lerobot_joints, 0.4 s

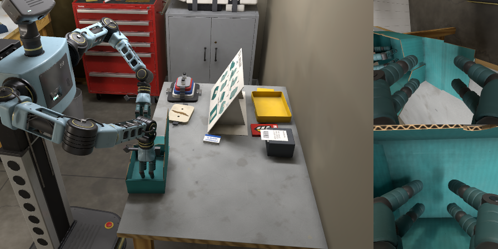R joints 82 16 -111 85 84 -67 -28, 451 -33 842, -1 -1 -100, -16 99 -1, 31, tips 18 -24 131, 19 24 131, -19 24 131, -19 -24 131. L joints 55 87 -90 120 116 -38 -74, 352 224 893, 11 -66 -75, -12 74 -67, 46, tips 18 31 131, 19 -31 131, -19 -31 131, -19 31 131. Torso joints 746. Base. Camera 824 -1050 1826, -17 80 -58, 98 20 -1
{"right_j1.pos": 82.3, "right_j2.pos": 16.1, "right_j3.pos": -111.2, "right_j4.pos": 85.1, "right_j5.pos": 84.2, "right_j6.pos": -67.0, "right_j7.pos": -27.8, "right_grip.pos": 28, "right_thumb_x.pos": 18.4, "right_thumb_y.pos": -23.8, "right_thumb_z.pos": 131.1, "right_index_x.pos": 18.6, "right_index_y.pos": 23.9, "right_index_z.pos": 130.8, "right_middle_x.pos": -18.6, "right_middle_y.pos": 24.0, "right_middle_z.pos": 131.0, "right_ring_x.pos": -18.6, "right_ring_y.pos": -23.8, "right_ring_z.pos": 131.2, "left_j1.pos": 55.5, "left_j2.pos": 87.5, "left_j3.pos": -89.9, "left_j4.pos": 120.5, "left_j5.pos": 116.2, "left_j6.pos": -38.1, "left_j7.pos": -74.3, "left_grip.pos": 41, "left_thumb_x.pos": 18.5, "left_thumb_y.pos": 30.8, "left_thumb_z.pos": 131.0, "left_index_x.pos": 18.6, "left_index_y.pos": -31.0, "left_index_z.pos": 130.9, "left_middle_x.pos": -18.6, "left_middle_y.pos": -31.1, "left_middle_z.pos": 131.0, "left_ring_x.pos": -18.6, "left_ring_y.pos": 30.9, "left_ring_z.pos": 131.2, "t1.pos": 745.8, "forward.pos": 0.0, "left.pos": 0.0, "turn_left.pos": 0.0}

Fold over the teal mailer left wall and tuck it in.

{"right_j1.pos": 78.4, "right_j2.pos": 13.9, "right_j3.pos": -112.6, "right_j4.pos": 80.2, "right_j5.pos": 81.9, "right_j6.pos": -63.8, "right_j7.pos": -28.9, "right_grip.pos": 28, "right_thumb_x.pos": 18.4, "right_thumb_y.pos": -24.0, "right_thumb_z.pos": 131.2, "right_index_x.pos": 18.6, "right_index_y.pos": 23.3, "right_index_z.pos": 131.0, "right_middle_x.pos": -18.6, "right_middle_y.pos": 24.3, "right_middle_z.pos": 131.0, "right_ring_x.pos": -18.6, "right_ring_y.pos": -24.1, "right_ring_z.pos": 131.3, "left_j1.pos": 46.9, "left_j2.pos": 90.0, "left_j3.pos": -95.7, "left_j4.pos": 109.5, "left_j5.pos": 138.1, "left_j6.pos": -35.7, "left_j7.pos": -107.8, "left_grip.pos": 41, "left_thumb_x.pos": 18.5, "left_thumb_y.pos": 30.9, "left_thumb_z.pos": 131.0, "left_index_x.pos": 18.6, "left_index_y.pos": -31.2, "left_index_z.pos": 130.7, "left_middle_x.pos": -18.6, "left_middle_y.pos": -31.4, "left_middle_z.pos": 131.4, "left_ring_x.pos": -18.6, "left_ring_y.pos": 31.0, "left_ring_z.pos": 131.2, "t1.pos": 745.4, "forward.pos": 0.0, "left.pos": 0.0, "turn_left.pos": 0.0}
